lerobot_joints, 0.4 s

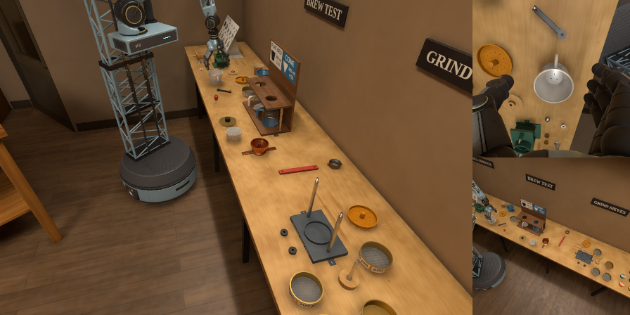R joints -78 43 -12 126 43 10 149, 263 477 967, 4 5 -100, -53 -85 -6, 129, tips 0 -78 176, 30 76 178, 0 75 178, -30 76 178. Torso joints 709. Base. Camera 1692 -919 1738, -52 58 -63, 75 67 0
{"j1.pos": -78.3, "j2.pos": 43.3, "j3.pos": -12.3, "j4.pos": 126.2, "j5.pos": 42.8, "j6.pos": 10.3, "j7.pos": 149.5, "grip.pos": 85, "thumb_x.pos": 0.0, "thumb_y.pos": -77.7, "thumb_z.pos": 175.7, "index_x.pos": 30.3, "index_y.pos": 75.6, "index_z.pos": 178.3, "middle_x.pos": 0.0, "middle_y.pos": 74.8, "middle_z.pos": 178.3, "ring_x.pos": -30.3, "ring_y.pos": 75.6, "ring_z.pos": 178.2, "t1.pos": 709.1, "forward.pos": 0.0, "left.pos": 0.0, "turn_left.pos": 0.0}

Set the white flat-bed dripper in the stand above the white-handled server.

{"j1.pos": -90.8, "j2.pos": 45.4, "j3.pos": -21.4, "j4.pos": 123.0, "j5.pos": 48.1, "j6.pos": 19.9, "j7.pos": 157.3, "grip.pos": 85, "thumb_x.pos": 0.0, "thumb_y.pos": -76.8, "thumb_z.pos": 175.7, "index_x.pos": 30.3, "index_y.pos": 75.0, "index_z.pos": 178.2, "middle_x.pos": 0.0, "middle_y.pos": 75.1, "middle_z.pos": 178.3, "ring_x.pos": -30.3, "ring_y.pos": 75.0, "ring_z.pos": 178.0, "t1.pos": 707.8, "forward.pos": 0.0, "left.pos": 0.0, "turn_left.pos": 0.0}
